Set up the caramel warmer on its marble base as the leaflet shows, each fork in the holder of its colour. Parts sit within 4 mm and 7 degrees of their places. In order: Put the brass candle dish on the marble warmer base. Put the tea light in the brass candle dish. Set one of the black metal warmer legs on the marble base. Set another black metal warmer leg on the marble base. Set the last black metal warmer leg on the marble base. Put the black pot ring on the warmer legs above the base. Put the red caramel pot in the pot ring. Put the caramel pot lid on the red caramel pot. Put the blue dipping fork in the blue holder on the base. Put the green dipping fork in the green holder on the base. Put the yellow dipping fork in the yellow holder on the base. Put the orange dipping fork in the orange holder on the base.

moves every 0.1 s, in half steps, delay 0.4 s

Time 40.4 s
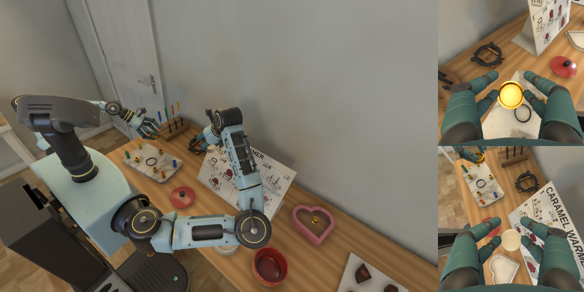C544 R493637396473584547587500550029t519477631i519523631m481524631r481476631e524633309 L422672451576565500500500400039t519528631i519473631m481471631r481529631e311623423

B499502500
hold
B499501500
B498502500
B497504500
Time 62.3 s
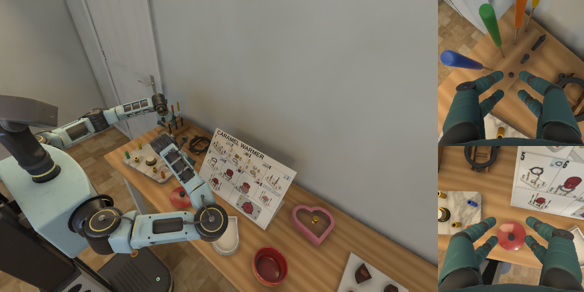C544 R466672396521591537588500452046t519469631i519531631m481532631r481469631e497640314 L428689494500590543600500499023t519520631i519480631m481480631r481520631e357651443

L498540498
L498536498
L498526498
L498514498
hold
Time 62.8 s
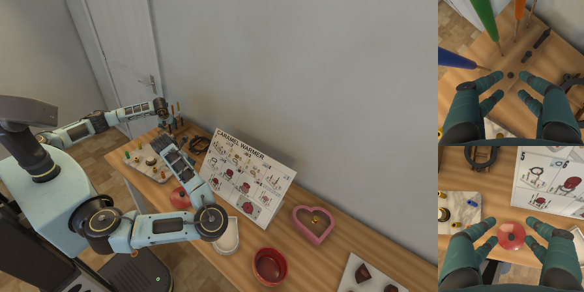C544 R466672396521591537588500452046t519469631i519531631m481532631r481469631e497640314 L429695495500590544600500500023t519520631i519480631m481480631r481520631e357653443

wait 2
Lt500495500i500504500m500505500r500495500
L498500498
Lt500495500
Lt500495500i500504500m500505500r500495500
Lt500495500i500504500m500505500r500495500
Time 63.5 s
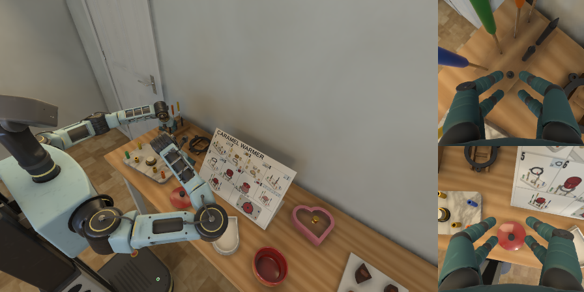C544 R466672396521591537588500452046t519469631i519531631m481532631r481469631e497640314 L429699495500590544600500499023t519520631i519480631m481480631r481520631e357655442

Lt500495500r500495500
Lt500495500i500504500m500505500r500495500
Lt500501500i500499500m500505500r500495500
Lt500501500m500505500r500495500
Lm500505500r500495500
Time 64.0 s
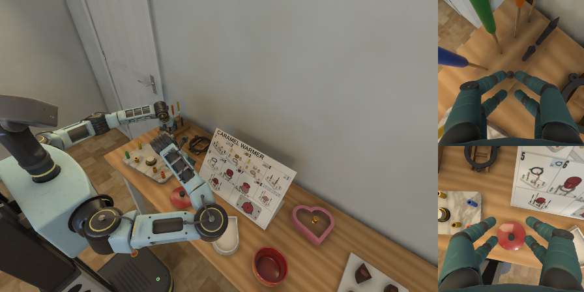C544 R466672396521591537588500452046t519469631i519531631m481532631r481469631e497640314 L429699495500590544600500499011t519513631i519485631m481487631r481513631e357655442

Lt500496499i500504499m500502499r500498499
Lt500492497i500511497m500508496r500492496
Lt500488495i500518493m500515492r500485492
Lt500488494i500519492m500516491r500484491
R502498494 L496494498
